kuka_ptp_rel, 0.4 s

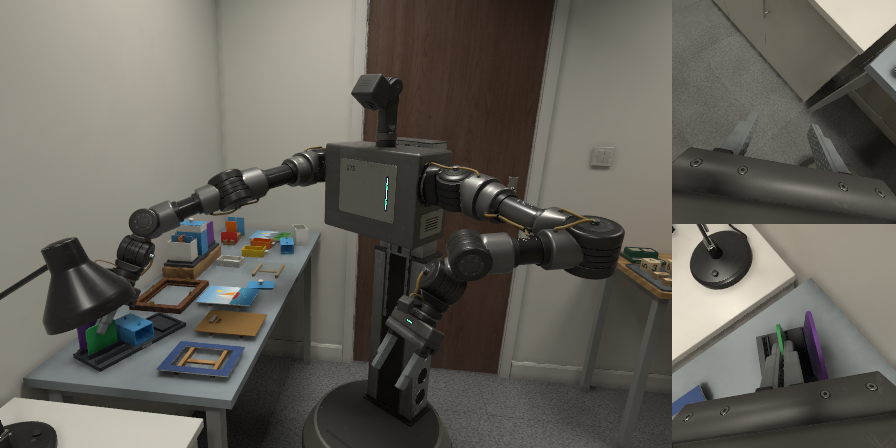R joints 87 -7 123 40 44 -6 35, 809 -286 832, 56 13 -82, 23 -97 0, 3. L joints 70 74 -80 128 -54 -29 -64, 490 376 885, 55 -15 -82, -27 -96 0, 67. Torso joints 700. Base. Camera 1102 795 1397, -70 -66 -28, -69 72 3

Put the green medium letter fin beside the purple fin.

R: PTP_REL {A1 -0.89, A2 0.45, A3 0.22, A4 -1.34, A5 -0.61, A6 0.32, A7 0.39}
R: GRIP(0.0)
L: PTP_REL {A1 0.03, A2 -0.09, A3 0.01, A4 -0.09, A5 -0.08, A6 0.03, A7 0.03}
